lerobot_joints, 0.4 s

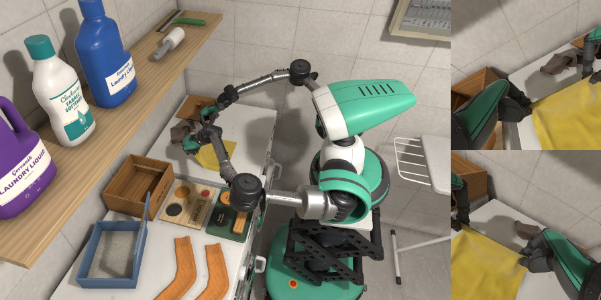R joints 123 48 -118 91 85 -44 52, 646 -194 87, 1 21 -98, 100 -1 0, 0, tips 16 39 125, 24 48 125, 8 48 126, -10 43 56, -22 41 51. L joints 108 19 -98 79 68 -60 72, 646 -31 90, 0 -21 -98, -100 0 0, 0, tips 14 -40 125, 23 -49 125, 5 -49 126, -10 -43 56, -22 -42 51. Torso joints 195. Base. Camera 243 861 1043, 20 -69 -70, -96 -28 0
{"right_j1.pos": 123.0, "right_j2.pos": 48.4, "right_j3.pos": -117.9, "right_j4.pos": 90.8, "right_j5.pos": 84.8, "right_j6.pos": -44.4, "right_j7.pos": 51.6, "right_grip.pos": 0, "right_thumb_x.pos": 16.0, "right_thumb_y.pos": 39.0, "right_thumb_z.pos": 125.3, "right_index_x.pos": 23.7, "right_index_y.pos": 48.3, "right_index_z.pos": 125.1, "right_middle_x.pos": 8.1, "right_middle_y.pos": 48.3, "right_middle_z.pos": 126.4, "right_ring_x.pos": -9.9, "right_ring_y.pos": 42.7, "right_ring_z.pos": 56.1, "right_little_x.pos": -21.6, "right_little_y.pos": 41.4, "right_little_z.pos": 51.2, "left_j1.pos": 108.4, "left_j2.pos": 19.3, "left_j3.pos": -97.7, "left_j4.pos": 78.7, "left_j5.pos": 68.5, "left_j6.pos": -59.7, "left_j7.pos": 72.2, "left_grip.pos": 0, "left_thumb_x.pos": 14.2, "left_thumb_y.pos": -40.1, "left_thumb_z.pos": 125.1, "left_index_x.pos": 23.3, "left_index_y.pos": -49.1, "left_index_z.pos": 125.3, "left_middle_x.pos": 4.7, "left_middle_y.pos": -49.3, "left_middle_z.pos": 126.2, "left_ring_x.pos": -10.4, "left_ring_y.pos": -43.0, "left_ring_z.pos": 55.8, "left_little_x.pos": -22.1, "left_little_y.pos": -42.0, "left_little_z.pos": 50.9, "t1.pos": 195.1, "forward.pos": 0.0, "left.pos": 0.0, "turn_left.pos": 0.0}

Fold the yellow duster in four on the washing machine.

{"right_j1.pos": 123.3, "right_j2.pos": 48.9, "right_j3.pos": -117.8, "right_j4.pos": 91.5, "right_j5.pos": 84.6, "right_j6.pos": -44.7, "right_j7.pos": 52.0, "right_grip.pos": 0, "right_thumb_x.pos": 17.0, "right_thumb_y.pos": 57.5, "right_thumb_z.pos": 118.4, "right_index_x.pos": 21.6, "right_index_y.pos": 41.8, "right_index_z.pos": 122.4, "right_middle_x.pos": 5.6, "right_middle_y.pos": 39.9, "right_middle_z.pos": 121.8, "right_ring_x.pos": -10.2, "right_ring_y.pos": 42.3, "right_ring_z.pos": 56.3, "right_little_x.pos": -21.0, "right_little_y.pos": 40.7, "right_little_z.pos": 51.3, "left_j1.pos": 108.6, "left_j2.pos": 19.7, "left_j3.pos": -97.6, "left_j4.pos": 79.7, "left_j5.pos": 68.4, "left_j6.pos": -60.1, "left_j7.pos": 72.7, "left_grip.pos": 0, "left_thumb_x.pos": 16.8, "left_thumb_y.pos": -57.5, "left_thumb_z.pos": 119.0, "left_index_x.pos": 21.1, "left_index_y.pos": -41.3, "left_index_z.pos": 122.4, "left_middle_x.pos": 4.9, "left_middle_y.pos": -40.7, "left_middle_z.pos": 121.6, "left_ring_x.pos": -10.5, "left_ring_y.pos": -42.6, "left_ring_z.pos": 55.8, "left_little_x.pos": -21.6, "left_little_y.pos": -41.7, "left_little_z.pos": 50.8, "t1.pos": 195.1, "forward.pos": 0.0, "left.pos": 0.0, "turn_left.pos": 0.0}
